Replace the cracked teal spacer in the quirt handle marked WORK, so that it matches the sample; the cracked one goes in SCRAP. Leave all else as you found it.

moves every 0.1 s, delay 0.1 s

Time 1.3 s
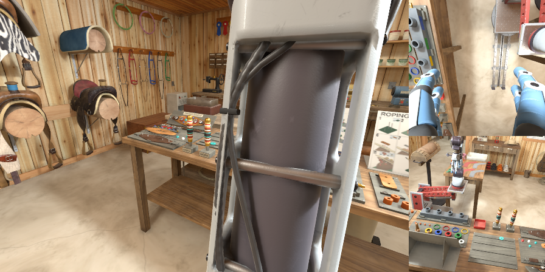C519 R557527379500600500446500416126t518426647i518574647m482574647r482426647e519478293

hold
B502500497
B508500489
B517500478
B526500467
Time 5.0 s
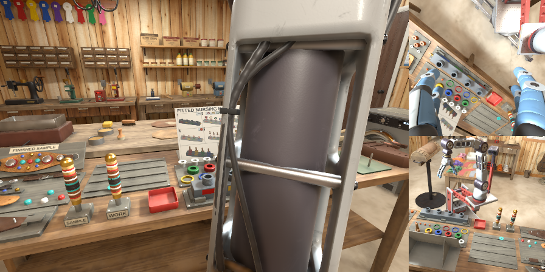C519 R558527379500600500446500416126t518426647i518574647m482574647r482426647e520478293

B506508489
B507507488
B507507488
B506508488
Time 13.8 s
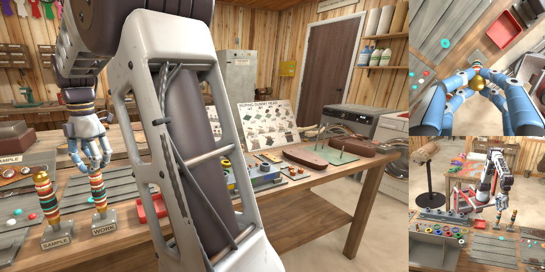C520 R425564373501600500597499476003t519492645i518511645m482509644r482490645e487483304

R499497501500441501500t498507497i500483493m500488495r500516493
R499497501501440500500t498508496i500481491m500486493r500517492
R499497501501440500500t498510495i500479490m500483492r500519491
R499497500500441501500
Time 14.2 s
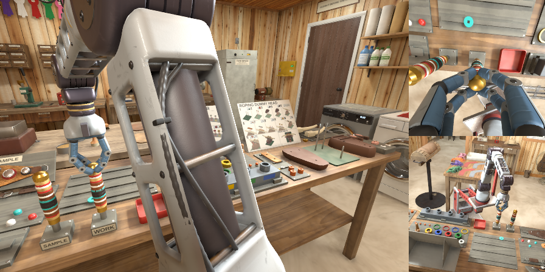C520 R425564373500600500580499560001t520493644i518510645m482508644r482492645e487483304

R499497500500441501500
R499497500501441501500r500518490
R499497500501441501500
R499498500500441500500
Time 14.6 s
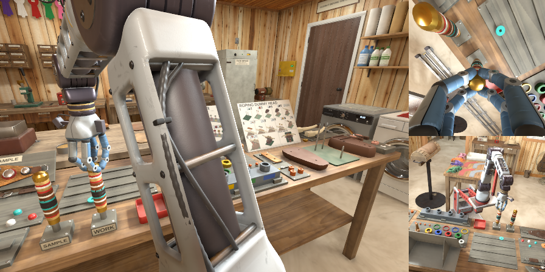C520 R425564373500600500504500600001t520493644i518509646m482508645r482492645e487483304

R499498500500441500500
R499497500500441501500
R499497499500441501500
R500497499500441501500
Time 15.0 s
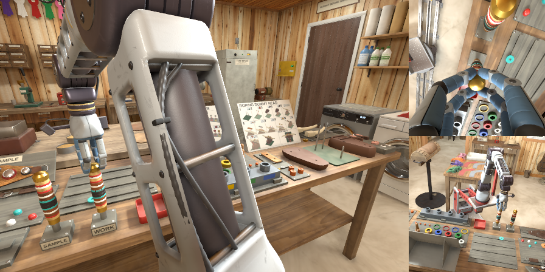C520 R425564373500600500425500567001t520492645i518509646m482507644r482492645e487483304

R500497499500441501500
R500497499500441500500
R500497499500441500500
R500497499500441500500
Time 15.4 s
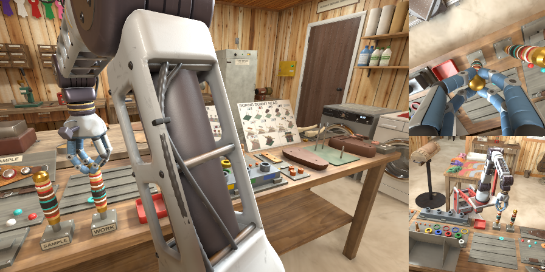C520 R425564373500600500401500484001t520492645i518509646m482507645r482492645e487483304

R500497500500441500500
R500497500500441500500
R500497500500442500500
R500497500500442500500
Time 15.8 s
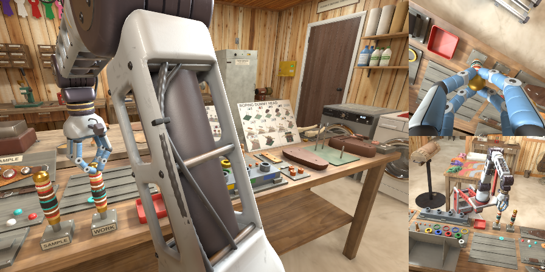C520 R425564373501600500450500414001t520492645i518509646m482507645r482492645e487483304

R500497500500441500500t499508496i500483491m500487493r500515492
R500497500500441500500t499499499i500495497m500498498r500504497
R500498500500453500500t499490501i500507500m500509501r500492500
R500498501500472500500t499488502i500510501m500512502r500489502
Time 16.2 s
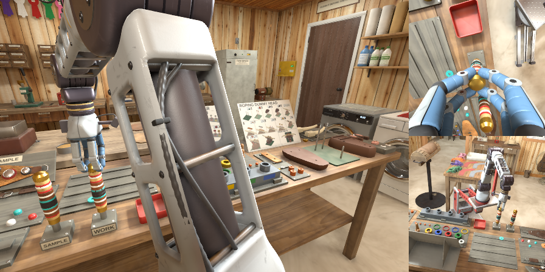C520 R425564373501600500532500405003t520491644i518510646m482508644r482491645e487483304

R500498501500486500500t499488503i500511501m500513503r500488502
R501499500500493500500t499493502i500508501m500511502r500491502
R500500499500512500500t499498500i500503500m500505500r500497500
R500500500500538500500t499501500i500499500m500500499
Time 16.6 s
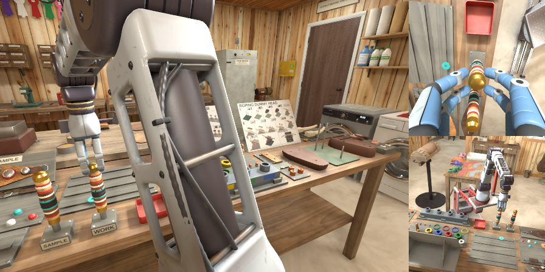C520 R425563373501600500549500413027t519479647i518521647m482522647r482479647e487483304

R500501500500554500500m500498500r500501500
R500501500499559500500t500501500r500501500
R500500500499560500500
R500500500500560500500m500499500
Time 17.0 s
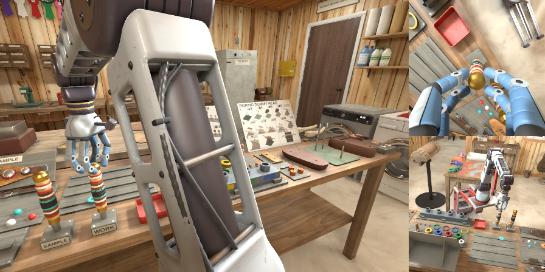C520 R425563373500600499472500404024t518480647i518520647m482521647r482480647e487483304

R500500500500559500500
R500500500500559500500
R500500500499560500500
R500500500499560500500
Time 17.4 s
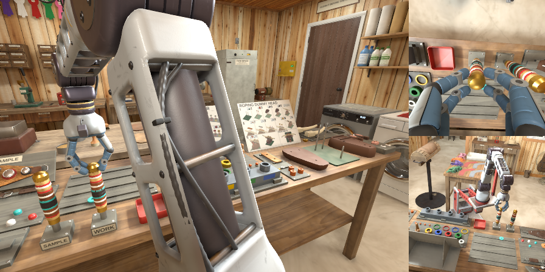C520 R425563373500600500407500462024t518480647i518520647m482520647r482480647e487483304

R500500500500559500500
R500500500500559500500
R500500500500559500500
R500500500499559500500
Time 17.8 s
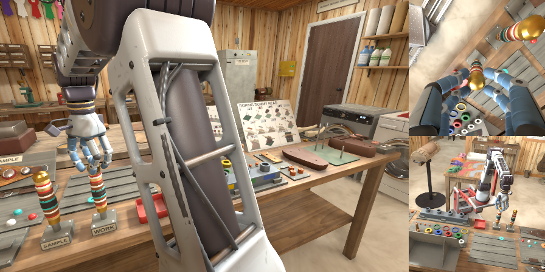C520 R425563373499600500413500549024t518480647i518520647m482520647r482480647e487483304

R500500500499560500500
R501500500500560500500
R500500500500559500500
R500500500500559500500
